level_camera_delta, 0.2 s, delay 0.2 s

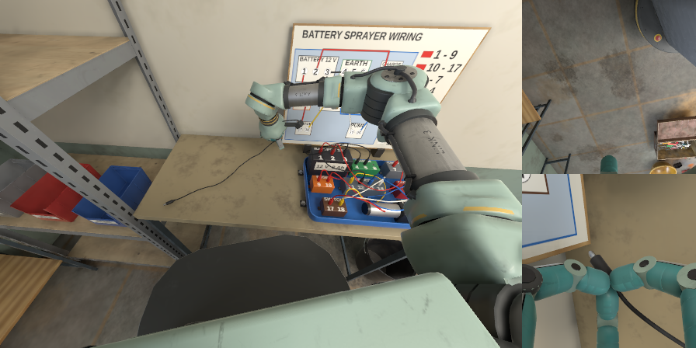R 65 438 532, 25 89 37, -61 45 -65, 2, tips 0 -8 131, 10 4 132, -8 3 132. L -409 205 49, 0 100 0, 98 0 17, 142, tips 0 82 147, 71 -41 147, -71 -41 147. Base. Head -10 50. Camera 530, 0 77 64, 100 0 0

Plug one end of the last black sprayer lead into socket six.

R593408464487520532498t500502499i494498496m507498496 L501500500500500500500 B500500500
